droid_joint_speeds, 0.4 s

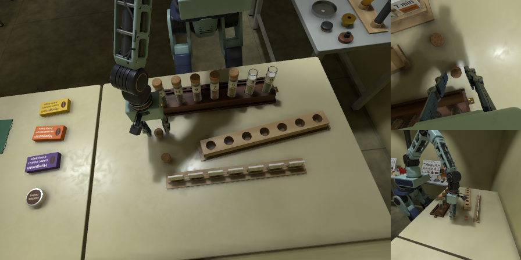R joints 22 49 -5 94 7 38 -30, 511 -230 43, 0 0 -100, 0 -100 0, 52. Torso joints 343. Base. Camera 868 -79 728, -44 -3 -90, 10 99 -8

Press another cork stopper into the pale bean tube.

[0.00, 0.03, 0.00, 0.00, 0.00, -0.02, 0.00, 0.63, 0.000, 0.000, 0.000, 0.000]
